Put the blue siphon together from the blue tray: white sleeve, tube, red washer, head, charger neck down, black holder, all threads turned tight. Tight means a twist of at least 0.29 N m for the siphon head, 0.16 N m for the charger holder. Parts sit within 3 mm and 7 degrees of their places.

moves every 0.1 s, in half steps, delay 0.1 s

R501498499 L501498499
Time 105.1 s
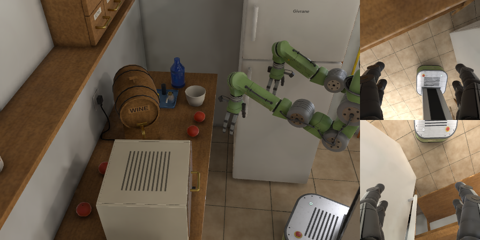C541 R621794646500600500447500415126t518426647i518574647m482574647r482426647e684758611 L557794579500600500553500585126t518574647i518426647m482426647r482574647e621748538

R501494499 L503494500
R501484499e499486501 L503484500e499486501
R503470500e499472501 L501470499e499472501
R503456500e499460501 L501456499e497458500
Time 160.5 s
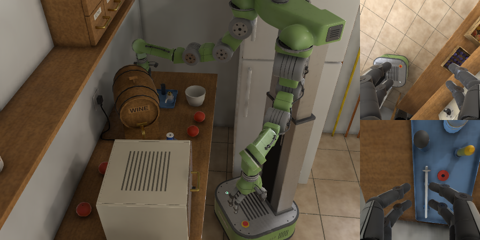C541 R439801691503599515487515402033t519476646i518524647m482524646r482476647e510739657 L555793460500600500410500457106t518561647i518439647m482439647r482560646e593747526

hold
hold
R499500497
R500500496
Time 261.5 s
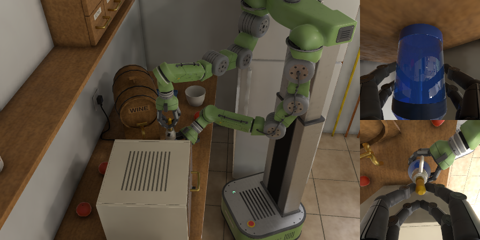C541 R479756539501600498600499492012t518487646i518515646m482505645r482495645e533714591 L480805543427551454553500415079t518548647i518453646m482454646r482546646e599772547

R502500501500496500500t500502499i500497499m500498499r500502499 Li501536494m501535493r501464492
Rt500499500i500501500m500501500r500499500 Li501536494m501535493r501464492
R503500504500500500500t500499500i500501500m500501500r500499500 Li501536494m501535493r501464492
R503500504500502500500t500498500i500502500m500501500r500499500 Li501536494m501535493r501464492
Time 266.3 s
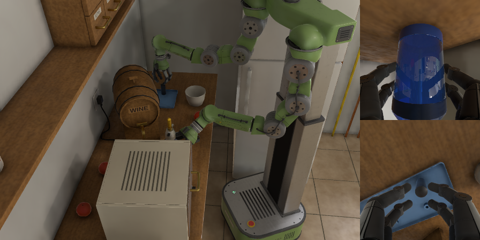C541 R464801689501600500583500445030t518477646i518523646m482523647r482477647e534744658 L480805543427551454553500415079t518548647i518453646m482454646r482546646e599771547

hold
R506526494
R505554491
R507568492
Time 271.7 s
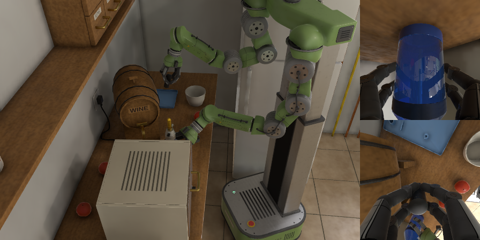C541 R477758625474596494591526533001t520492646i518508646m482507646r482492646e558740635 L480805543427551454553500415079t519548647i518453646m482454647r482546646e598771547

R507442396504462509500i500499500r500501500
R509444397504462509500t499500500m500500501
R509444397502462508500i500499500
R508444395503460506500i500500499
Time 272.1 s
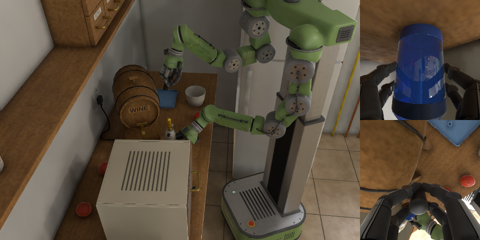C541 R478747603470595490576530558001t520492646i518509646m482508646r482492646e555734629 L480805543427551454553500415079t519548647i518453646m482454647r482546646e598771547

R507454394505460503500
R507464394507462499500
R505478397508462493500
R504486402510464487500i500500501
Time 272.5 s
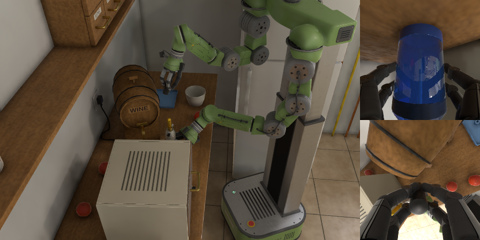C541 R479737581472595486556528578001t520492646i518509646m482508647r482492646e549726619 L480805543427551454553500415079t519548647i518453646m482454647r482546646e599771547

R502496405510466483500
R502500407511468481500t499498500m500502499r500498500
R501502409511468481500e459436438 Le500502500
R501504411511468481500e460438436 Le500504500
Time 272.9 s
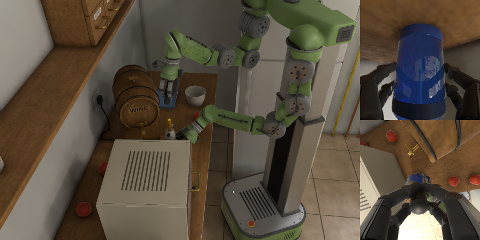C541 R479736561487598489538515591002t520491646i518509647m482508647r482492646e541714607 L480805543427551454553500415079t519548647i518453646m482454647r482546646e599771547

R503512424509472484500
R504520440507478488500
R502518467503488495500t499501500i500499499m500498500r500502499
Rt499502500i500498499r500503499
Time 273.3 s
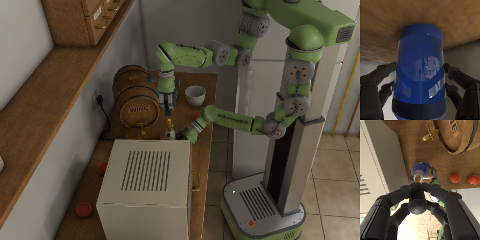C541 R480739545501600496519504598003t520490646i518509647m482510646r482490647e534704595 L480805543427551454553500415079t519548647i518453646m482454647r482546646e599771547

hold
hold
Rt499502500m500498500r500502500
Rt499501500m500499500
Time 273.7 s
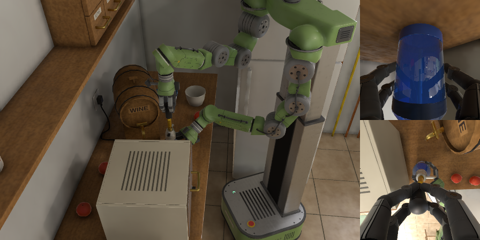C541 R480740543501600496518504598001t520491646i518508646m482508646r482492646e533704594 L480805543427551454553500415079t519548647i518453646m482454647r482546646e599771547

R501502503r500501500
Ri500499500
R503500504i500500501
Ri500499500
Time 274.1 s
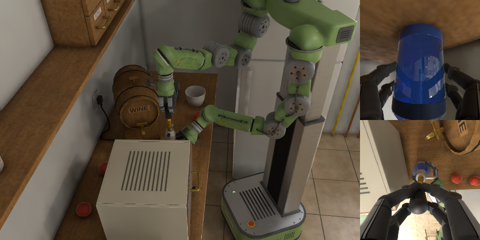C541 R480740543501600496518504598001t520492646i518509646m482508646r482492646e533705594 L480805543427551454553500415079t519548647i518453646m482454647r482546646e599771547

Ri500500499
Rt499500500i500500499
R502500501503500499500
R502500501506500501500
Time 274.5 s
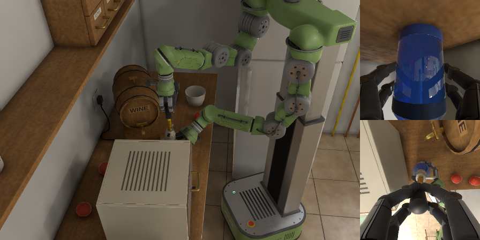C541 R480740544501600495518504598001t520492646i518509646m482508646r482492646e533705594 L480805543427551454553500415079t519548647i518453646m482454647r482546646e599771547

R503500502509500500500
R504500500511500501500
R504502500511500501500
R503500502511500501500t499498500m500502500r500498500
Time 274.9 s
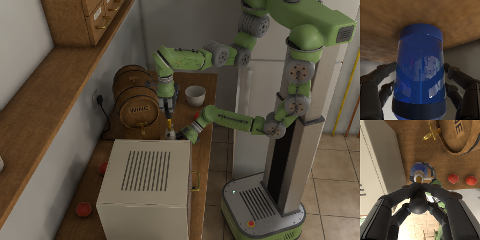C541 R480741544501600501518498598002t520492646i518509646m482508646r482492646e533703592 L480805543427551454553500415079t519548647i518453646m482454647r482546646e599771547

R503500502509500500500
R503498502
hold
hold
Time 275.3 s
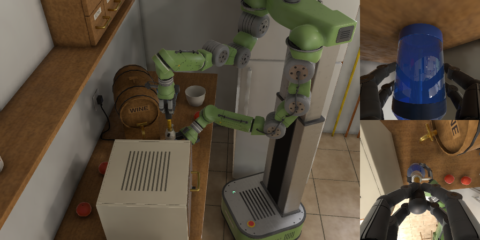C541 R480741544501600507518493598003t520490646i518509646m482509646r482490646e533701590 L480805543427551454553500415079t519548647i518453646m482454647r482546646e599771547

hold
hold
hold
R504498500
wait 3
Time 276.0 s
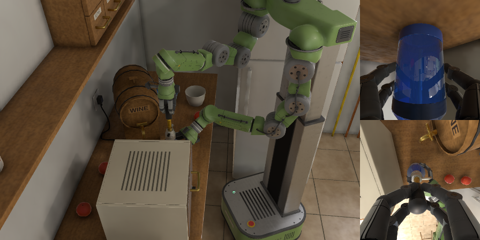C541 R480741544500600507518493598003t520490646i518509646m482509646r482490647e533701590 L480805543427551454553500415079t519548647i518453646m482454647r482546646e599771547

R504506505
R503518506
R503530506
R503536504
R503546502
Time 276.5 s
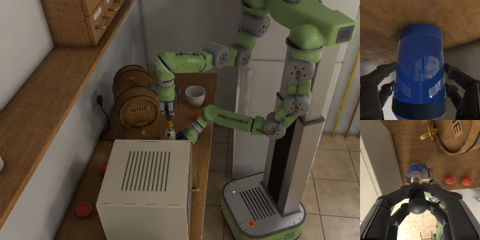C541 R480745544500600507518493598003t520490646i518509646m482509646r482490647e533704591 L480805543427551454553500415079t519548647i518453646m482454647r482546646e599771547

R503550502
R503544502
R502530501
R502516501
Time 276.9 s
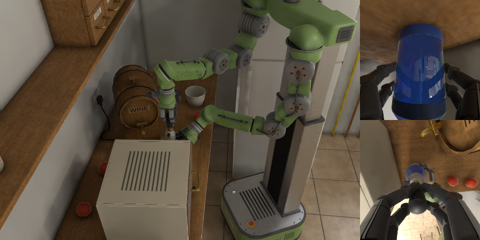C541 R480754544501600507518493598003t520490646i518509646m482509646r482490647e534713591 L480805543427551454553500415079t519548647i518453646m482454647r482546646e599771547

R503504502
hold
hold
R503498502500498500500i500501500
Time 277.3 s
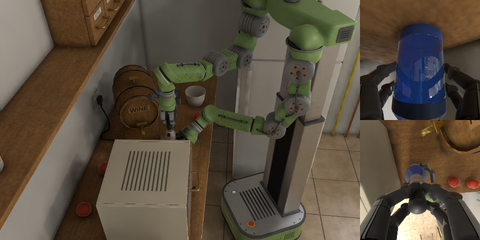C541 R480756544500600507518493598003t520490646i518509646m482509646r482490646e534714591 L480805543427551454553500415079t519548647i518453646m482454647r482546646e599771547

R501498503500494500500t499498500i500503500m500502500r500498500
R502500501500494500500t499494500i500507500m500507500r500494500
R502500501500492500500t499492500i500509500m500509500r500492500
R503500499496484500500t499492501i500507501r500492501
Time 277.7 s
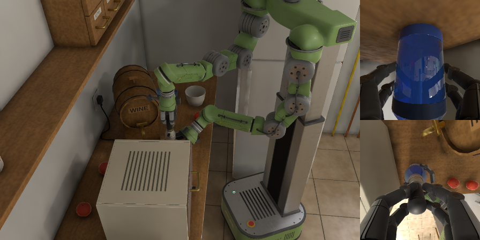C541 R480757544500600507515493599010t520488646i518513646m482513646r482488646e534715591 L480805543427551454553500415079t519548647i518453646m482454647r482546646e599771547

R502500497491476500500t499492501r500492501
R499502497489474499500
R499500497490476501500t500499500i500501500r500499500
R501500498t500502500
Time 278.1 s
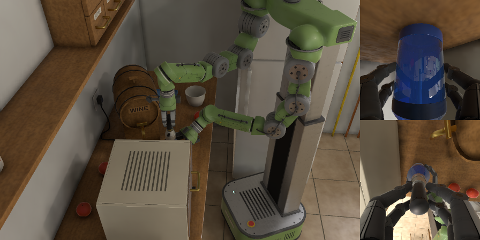C541 R480757543500600502499498600024t519479647i518518647m482519646r482480647e534717592 L480805543427551454553500415079t519548647i518453646m482454647r482546646e599771547

R502498501497496501500
Rr500501500
hold
Rt500503500i500497500m500498500r500503500
R503498502500502500500t500505500i500495500m500496500r500505500
